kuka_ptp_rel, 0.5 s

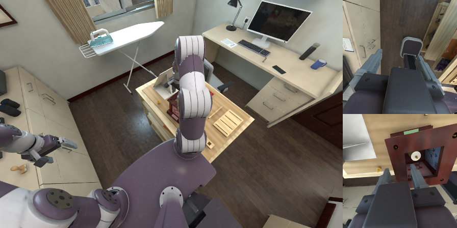R joints 33 25 26 92 0 36 50, 396 -409 211, 0 0 -100, -99 -12 0, 57. L joints 17 11 17 109 0 44 -17, 392 290 302, 0 0 -100, 0 -100 0, 94. Torso joints 842. Base. Head -38 60. Camera -5 -42 851, 39 -31 -87, -61 -79 0

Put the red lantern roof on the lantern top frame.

R: PTP_REL {A1 8.52, A2 6.68, A3 -3.99, A4 -9.83, A5 -4.39, A6 3.19, A7 -8.54}
R: GRIP(56.4)
L: PTP_REL {A1 -0.02, A2 0.14, A3 -0.02, A4 -0.14, A5 -0.01, A6 0.06, A7 0.02}
